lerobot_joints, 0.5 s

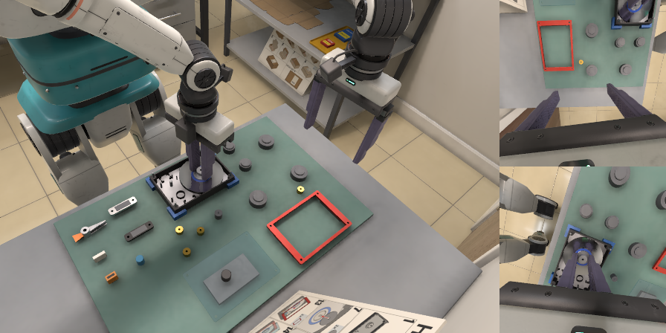R joints 120 -9 -132 94 -52 47 156, 388 43 41, 0 0 -100, 98 18 0, 24. L joints 99 39 -97 78 97 -90 -48, 548 254 137, 0 0 -100, -100 -7 0, 112. Torso joints 348. Base. Camera 767 -222 634, -42 46 -78, 66 75 9
{"right_j1.pos": 120.4, "right_j2.pos": -9.4, "right_j3.pos": -132.4, "right_j4.pos": 94.4, "right_j5.pos": -52.3, "right_j6.pos": 47.1, "right_j7.pos": 156.0, "right_grip.pos": 19, "left_j1.pos": 99.3, "left_j2.pos": 39.5, "left_j3.pos": -97.0, "left_j4.pos": 77.9, "left_j5.pos": 97.2, "left_j6.pos": -90.4, "left_j7.pos": -47.9, "left_grip.pos": 87, "t1.pos": 348.2, "forward.pos": 0.0, "left.pos": 0.0, "turn_left.pos": 0.0}

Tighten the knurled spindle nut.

{"right_j1.pos": 114.8, "right_j2.pos": -4.9, "right_j3.pos": -126.2, "right_j4.pos": 94.2, "right_j5.pos": -62.1, "right_j6.pos": 53.5, "right_j7.pos": 113.8, "right_grip.pos": 19, "left_j1.pos": 99.3, "left_j2.pos": 39.5, "left_j3.pos": -97.0, "left_j4.pos": 77.9, "left_j5.pos": 97.2, "left_j6.pos": -90.4, "left_j7.pos": -47.9, "left_grip.pos": 87, "t1.pos": 348.3, "forward.pos": -0.2, "left.pos": 0.0, "turn_left.pos": 0.0}
